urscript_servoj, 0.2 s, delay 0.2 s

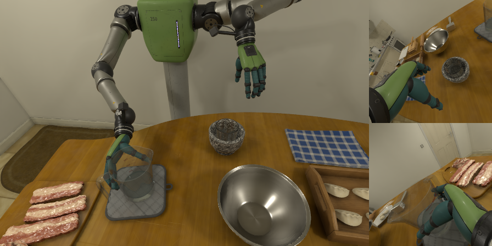R joints 64 7 -74 54 -3 -30 147, 802 67 92, 52 77 -37, 83 -56 1, 96, tips 15 -20 120, 21 110 123, 4 102 125, -12 99 122, -27 98 106. L joints -21 109 25 124 71 -68 72, 476 382 219, 1 0 -100, -92 -39 -1, 96, tips 15 9 124, 21 -103 125, 4 -102 125, -13 -103 122, -27 -101 104. Camera 1100 329 587, -73 -20 -66, -21 98 -7
servoj([1.1125, 0.1160, -1.2851, 0.9413, -0.0582, -0.5221, 2.5572]) # right
rq_move(0) # right
set_thumb([0.015, -0.020, 0.120]) # right
set_index([0.021, 0.110, 0.123]) # right
set_middle([0.004, 0.102, 0.125]) # right
set_ring([-0.012, 0.099, 0.122]) # right
set_little([-0.027, 0.098, 0.106]) # right
servoj([-0.3626, 1.9023, 0.4427, 2.1644, 1.2378, -1.1938, 1.2636]) # left
rq_move(0) # left
set_thumb([0.015, 0.009, 0.124]) # left
set_index([0.021, -0.103, 0.125]) # left
set_middle([0.004, -0.102, 0.125]) # left
set_ring([-0.013, -0.103, 0.122]) # left
set_little([-0.027, -0.101, 0.104]) # left

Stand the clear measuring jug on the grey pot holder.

servoj([1.1135, 0.1155, -1.2861, 0.9427, -0.0539, -0.5247, 2.5542]) # right
set_thumb([0.017, -0.024, 0.115]) # right
set_index([0.020, 0.112, 0.121]) # right
set_middle([0.003, 0.104, 0.125]) # right
set_ring([-0.013, 0.100, 0.121]) # right
set_thumb([0.015, 0.008, 0.124]) # left
set_middle([0.004, -0.103, 0.125]) # left
set_ring([-0.013, -0.104, 0.122]) # left
set_little([-0.028, -0.102, 0.103]) # left
